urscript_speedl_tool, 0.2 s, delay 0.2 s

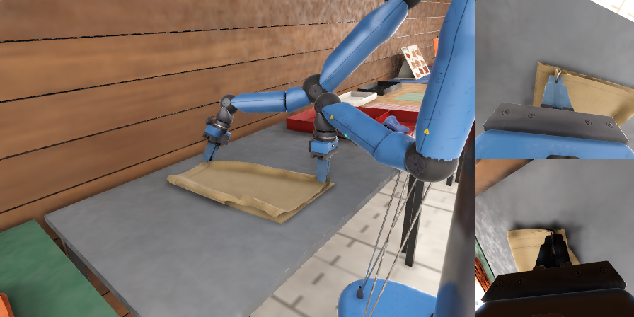R -148 422 1121, -45 87 -21, 59 46 67, 9. L 230 423 887, -6 100 -2, -60 -5 -80, 3. Base. Camera 458, -3 36 93, 100 8 0

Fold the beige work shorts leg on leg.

speedl(in_tool([0.000, -0.001, 0.003, 0.00, 0.00, 0.00]), a=5) # right
rq_move(243) # right
speedl(in_tool([0.000, 0.000, 0.000, 0.00, 0.00, 0.00]), a=5) # left
rq_move(249) # left
set_base([0.000, 0.000, 0.00])
